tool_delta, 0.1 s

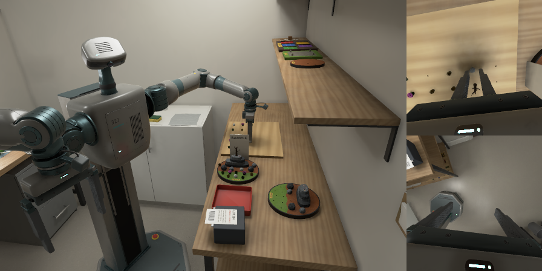R -332 457 481, 0 100 0, -55 0 -83, 128. L 232 726 1424, 0 100 0, -19 0 -98, 30. Base. Camera 780, -3 44 90, 100 6 0

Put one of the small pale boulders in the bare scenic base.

R500500500500500500500 L497493506500500500500 B500500500
